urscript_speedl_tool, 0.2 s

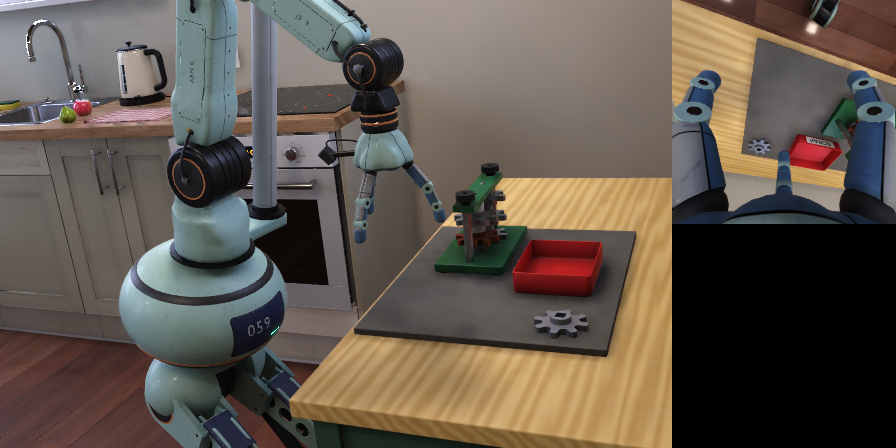R 38 407 1227, 0 100 0, 61 0 79, 142, tips 0 -82 147, 71 41 147, -71 41 147. Base. Camera 587, -4 31 95, 99 12 0

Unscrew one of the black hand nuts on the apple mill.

speedl(in_tool([0.000, 0.000, 0.000, 0.00, 0.00, 0.00]), a=5)
rq_move(0)
set_thumb([0.000, 0.000, 0.000])
set_index([0.000, 0.000, 0.000])
set_middle([0.000, 0.000, 0.000])
set_base([0.055, 0.027, 0.00])
